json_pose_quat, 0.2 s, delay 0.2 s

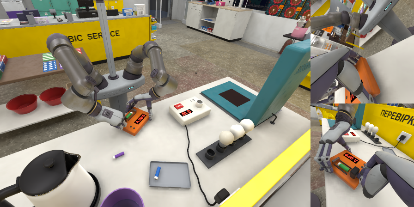R 576 -180 48, -23 26 -94, 75 66 -1, 0, tips 23 48 88, 22 51 137, 5 37 99, -11 31 88. L 536 -55 19, 14 -38 -91, 89 45 -5, 106, tips 17 21 131, 29 -121 135, 6 -113 138, -17 -113 134. Camera 1084 -318 600, -63 43 -64, 54 84 2
{"right": {"position": [0.576, -0.180, 0.048], "rotation": [0.162, -0.406, -0.897, -0.070], "gripper": 0.000, "thumb": [0.023, 0.048, 0.088], "index": [0.022, 0.051, 0.137], "middle": [0.005, 0.037, 0.099], "ring": [-0.011, 0.031, 0.088]}, "left": {"position": [0.536, -0.055, 0.019], "rotation": [0.162, 0.510, 0.835, -0.129], "gripper": 0.106, "thumb": [0.017, 0.021, 0.131], "index": [0.029, -0.121, 0.135], "middle": [0.006, -0.113, 0.138], "ring": [-0.017, -0.113, 0.134]}}

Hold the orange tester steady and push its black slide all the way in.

{"right": {"position": [0.569, -0.164, 0.048], "index": [0.022, 0.052, 0.137], "ring": [-0.011, 0.030, 0.089]}, "left": {"position": [0.536, -0.055, 0.017], "rotation": [0.164, 0.511, 0.834, -0.127], "thumb": [0.017, 0.008, 0.134], "index": [0.028, -0.103, 0.140], "middle": [0.005, -0.110, 0.139], "ring": [-0.017, -0.112, 0.134]}}
